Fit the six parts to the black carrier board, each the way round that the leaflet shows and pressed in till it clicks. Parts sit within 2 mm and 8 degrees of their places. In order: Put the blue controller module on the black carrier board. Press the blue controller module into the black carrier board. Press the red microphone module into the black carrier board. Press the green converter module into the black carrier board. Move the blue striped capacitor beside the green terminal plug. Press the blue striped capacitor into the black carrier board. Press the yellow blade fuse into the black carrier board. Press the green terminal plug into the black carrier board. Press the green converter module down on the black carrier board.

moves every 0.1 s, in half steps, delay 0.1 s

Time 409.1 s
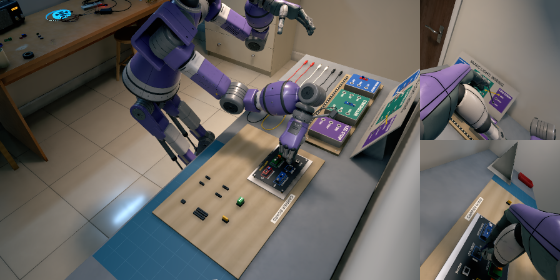C544 R565700432499600499438499422002t515535623i516558625m507545563r490543556e520678488 L574629520513548413401500485096t515512623i521394624m504394625r487393622e549672594

R500508496e490508489
R499510497499500497500e491506491
R500510500e494504495
R500510500t502534483i508466480e494504495
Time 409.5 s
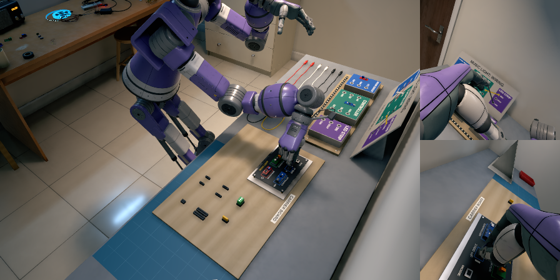C544 R565702431502600498437500422002t521535624i516557625m507545563r490543556e518680487 L574629520513548413401500485096t515512623i521394624m504394625r487393622e549672594

R500514500t498527489i506472486m500500499r500500499e494506493
R502514501t495519493i504479491m500501498e496504494
R501514503t494514495i503483493m500501499e495504496
R501518503t495519493i504480491e494506495
